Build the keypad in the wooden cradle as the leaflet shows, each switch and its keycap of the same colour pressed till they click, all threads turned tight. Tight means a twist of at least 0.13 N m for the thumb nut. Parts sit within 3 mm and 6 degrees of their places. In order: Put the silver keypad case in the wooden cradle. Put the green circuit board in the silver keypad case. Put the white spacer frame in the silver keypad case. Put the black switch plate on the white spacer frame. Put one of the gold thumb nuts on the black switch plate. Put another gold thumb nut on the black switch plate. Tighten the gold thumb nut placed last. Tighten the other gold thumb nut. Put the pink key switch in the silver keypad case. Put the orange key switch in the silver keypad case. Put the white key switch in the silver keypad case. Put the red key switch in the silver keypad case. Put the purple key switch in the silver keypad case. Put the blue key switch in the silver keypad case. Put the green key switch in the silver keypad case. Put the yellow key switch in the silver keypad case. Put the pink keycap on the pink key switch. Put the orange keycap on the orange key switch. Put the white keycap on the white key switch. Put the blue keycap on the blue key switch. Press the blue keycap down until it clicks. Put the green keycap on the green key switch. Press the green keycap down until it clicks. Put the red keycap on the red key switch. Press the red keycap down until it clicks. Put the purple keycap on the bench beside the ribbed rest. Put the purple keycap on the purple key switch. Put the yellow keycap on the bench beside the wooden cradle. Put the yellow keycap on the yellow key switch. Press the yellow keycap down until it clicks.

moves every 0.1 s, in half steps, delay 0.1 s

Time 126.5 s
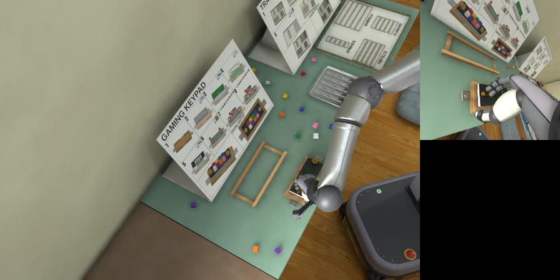C558 R539812392500600500466500594042t512513604i519569606m505567606r492534555e578744434

R523496522500366500500m500499499
R520498526500358498500
R517498529500354498500
R511498530500354498500
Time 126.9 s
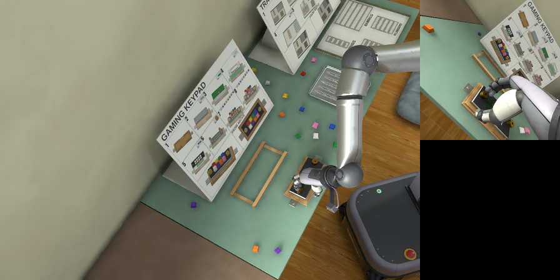C558 R542812396500600500406500533040t512513604i519566606m505566605r492534555e575729457

R505500531500356498500
R497500528500366500500
R492502523500376500500
R489504516498398500500e518470527
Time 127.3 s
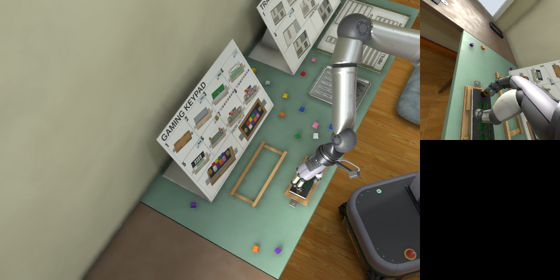C558 R543812401500600501409501459040t512513604i519566606m505566605r492534555e576726473

R490514510498436500500
R497520504498486500500
R509518493500544500500
R515518486502588498500i501500500
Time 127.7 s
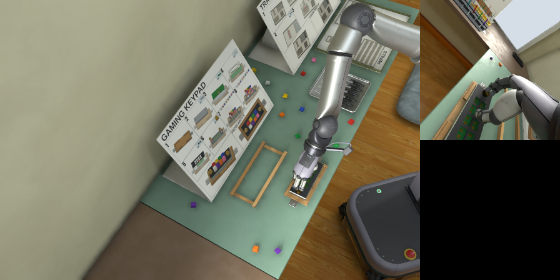C558 R541813403500600500436500423039t512513604i519566605m505565605r492534555e578723477

R514516476502620498500e478538439
R511516469500636498500
R508516467500646498500
R502516466500648498500
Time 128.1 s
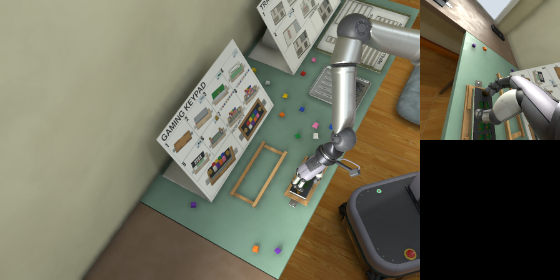C558 R543813399499600499401499485039t512513604i520563605m506566604r492534555e574729464

R496516467503650496500i500503501m500500501
R489516470501648496500i500504501
R484516473501642496500i500506501m500501502
R481516479500634498500
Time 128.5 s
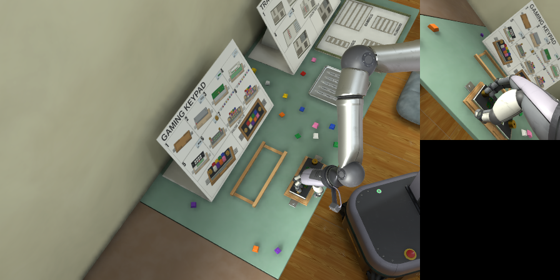C558 R541813394499600500426499567037t512513604i520562605m505564604r492534555e576738442

R484510485498608498500i500507501m500502502
R491498494498566498500i501508501
R500490502498512498500m500502502
R511490508498452498500
